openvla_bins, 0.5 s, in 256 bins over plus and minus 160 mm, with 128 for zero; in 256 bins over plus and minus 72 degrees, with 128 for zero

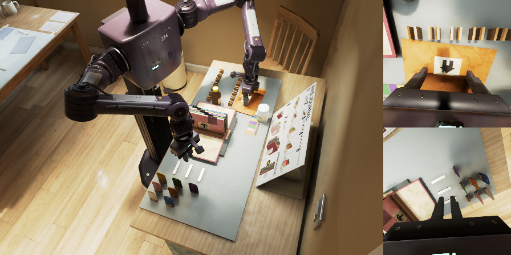R -14 117 1165, 10 61 79, -69 61 -39, 14. L 300 -156 1548, 11 61 79, 43 -74 51, 89. Base. Camera 1185, -10 -61 -79

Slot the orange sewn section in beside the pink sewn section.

128 128 128 128 128 128 32 126 114 123 128 125 124 208 128 128 128
